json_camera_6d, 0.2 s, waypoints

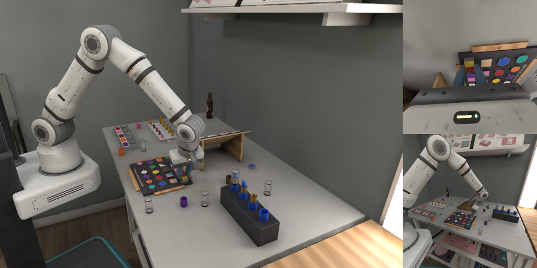R -66 147 999, -15 74 66, -90 17 -39, 21. Base. Camera 567, 1 -92 -40
{"arm": {"position": [-0.066, 0.147, 0.999], "rotation": [0.401, 0.656, -0.639, -0.904, 0.168, -0.394], "gripper": 0.021}, "base": [0.000, 0.000, 0.000]}

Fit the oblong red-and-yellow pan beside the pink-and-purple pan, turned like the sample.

{"arm": {"position": [-0.066, 0.152, 1.001], "rotation": [0.401, 0.656, -0.640, -0.904, 0.169, -0.393], "gripper": 0.018}, "base": [0.000, 0.000, -0.001]}
